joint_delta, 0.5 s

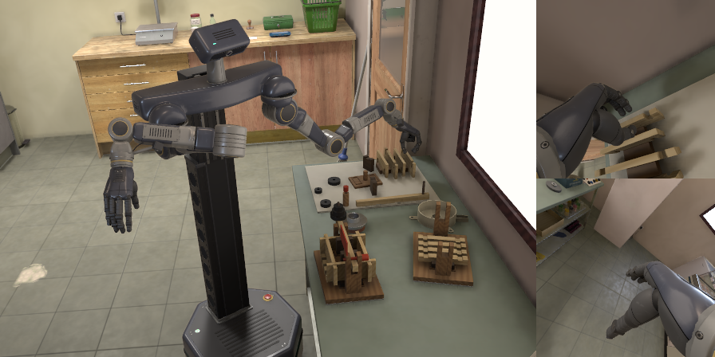R joints -11 106 65 121 -80 -96 -78, 322 -439 1151, 0 0 -100, 85 -53 0, 96, tips 15 -12 123, 21 106 124, 4 106 125, -13 107 122, -28 104 102. L joints 90 52 0 50 16 -68 -24, 139 820 898, 2 -2 -100, -38 -92 1, 25, tips 15 -27 125, 23 -67 126, 6 -67 125, -10 -40 66, -22 -39 60. Torso joints 609. Base. Camera 1590 -725 1908, -76 44 -48, 53 85 -7

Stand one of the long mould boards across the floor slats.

R500500501499501501501500 L538569511348553557360499t500500500i500500500m500499500r500500499l500500500 B500500500
